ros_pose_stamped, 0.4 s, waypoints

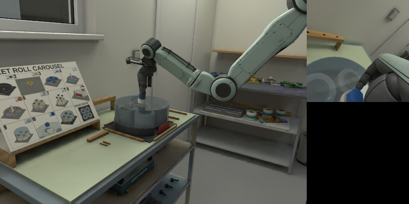R 700 74 1059, -1 0 -100, 68 -73 -1, 24, tips 20 26 148, 20 86 149, 8 53 86, -13 49 77. Base. Camera 23 988 1342, 53 -80 -27, -82 -56 5
pose: {position: {x: 0.7001, y: 0.0736, z: 1.0585}, orientation: {x: -0.931, y: -0.365, z: 0.004, w: 0.002}}
gripper: {position: 0.0243}
thumb: {thumb_x: 0.0196, thumb_y: 0.0262, thumb_z: 0.1484}
index: {index_x: 0.0199, index_y: 0.0861, index_z: 0.1494}
middle: {middle_x: 0.0082, middle_y: 0.0530, middle_z: 0.0859}
ring: {ring_x: -0.0133, ring_y: 0.0494, ring_z: 0.0771}
base: {forward: 0.0000, left: 0.0000, turn_left: 0.000}

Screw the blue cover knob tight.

pose: {position: {x: 0.7005, y: 0.0730, z: 1.0576}, orientation: {x: -0.767, y: -0.642, z: 0.002, w: 0.004}}
gripper: {position: 0.0248}
thumb: {thumb_x: 0.0194, thumb_y: 0.0258, thumb_z: 0.1484}
index: {index_x: 0.0198, index_y: 0.0860, index_z: 0.1495}
middle: {middle_x: 0.0082, middle_y: 0.0529, middle_z: 0.0892}
ring: {ring_x: -0.0133, ring_y: 0.0485, ring_z: 0.0795}
base: {forward: -0.0001, left: 0.0000, turn_left: 0.000}
